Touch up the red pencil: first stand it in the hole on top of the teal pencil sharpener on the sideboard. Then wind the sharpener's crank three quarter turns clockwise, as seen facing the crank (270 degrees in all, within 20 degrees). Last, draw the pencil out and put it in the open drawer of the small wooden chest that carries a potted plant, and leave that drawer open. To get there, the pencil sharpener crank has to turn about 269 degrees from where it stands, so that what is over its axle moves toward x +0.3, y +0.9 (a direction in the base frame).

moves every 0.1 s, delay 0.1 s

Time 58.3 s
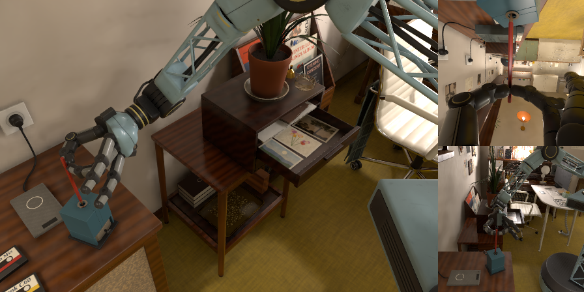C544 R420642380430521432569499428000t500485657i530610668m500509661r470610668e538542392

R501512500
R501514500
R501515500
R500516500
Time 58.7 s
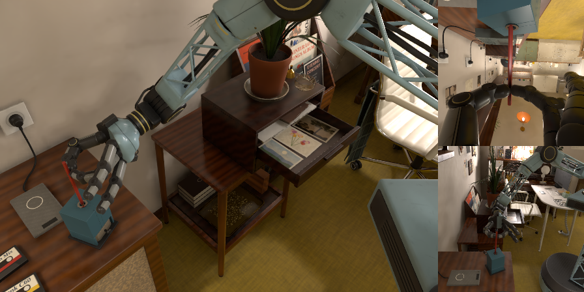C544 R420647380430521432569499428000t500485657i530610668m500509661r470610668e537546393

R500514500
R500511500i500499501m500496497r500499501
R500507500t500503499i500498502m500495497r500498502
Ri500496503r500495503
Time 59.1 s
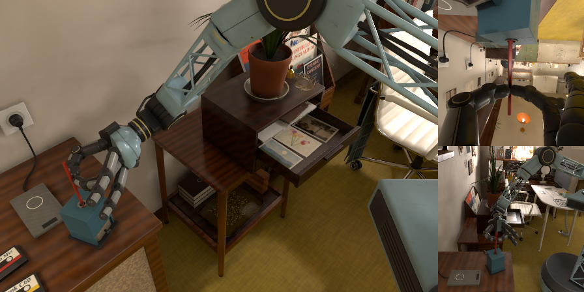C544 R420652381430521432569500428000t500485657i530609669m500509661r470609669e536550394

Ri500494504r500495503
Ri500495503
Rt500502499i500499501m500496498r500499500
Ri500503498r500502499
R501498500i500504497r500504498
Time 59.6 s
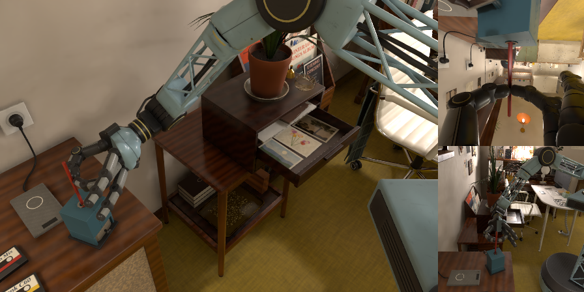C544 R420652381430521432569499428000t500485658i530605672m500509661r470604671e536550394

R501497500i500504497r500504497
R501496499
hold
hold
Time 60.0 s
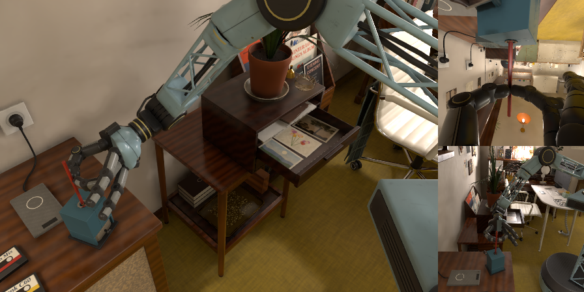C544 R420651380430521432569499428000t500485658i530609669m500509661r470608669e536549394

R501499499i500501499r500502499
hold
hold
R500501500
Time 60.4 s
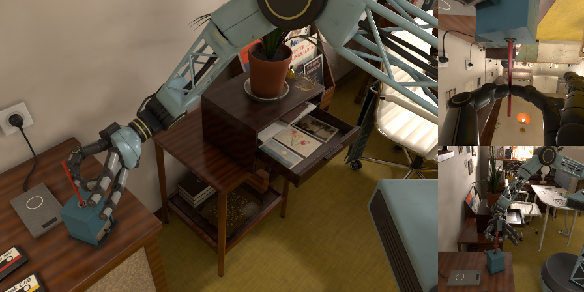C544 R420651380430521432569499428000t500485658i530609668m500509661r470610667e536549394

R500503500
R500505500
R500507500
R500510500
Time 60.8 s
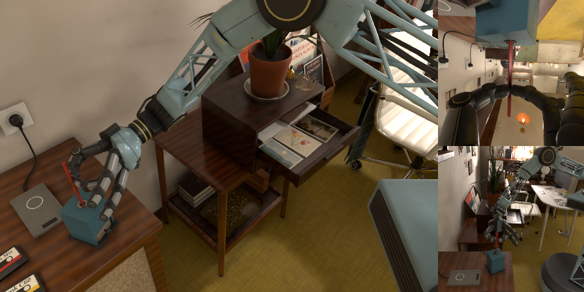C544 R420653380430521432569499428000t500485658i530610668m500509661r470610667e536550394

R500512500
R501513500
R501512500
R500510501
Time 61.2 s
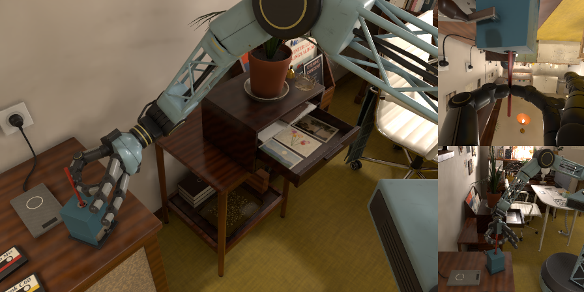C544 R420658380430521432569499428000t500485658i530610668m500509661r470610667e535555395

R500508500
hold
hold
hold
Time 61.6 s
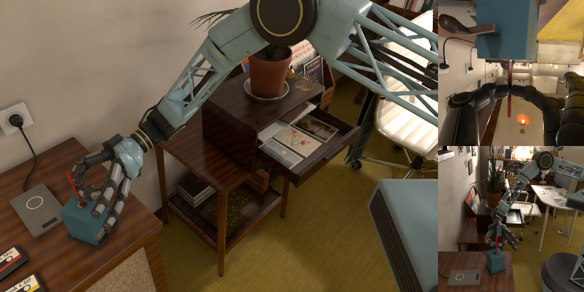C544 R420660380430521432569499428000t500485658i530610668m500509661r470610667e534556395

R500500501m500497498
R500501500t500501500m500499500
R500502500t500499500m500501500
R501501500501499500500
R503498503504497498500t500498500m500502500
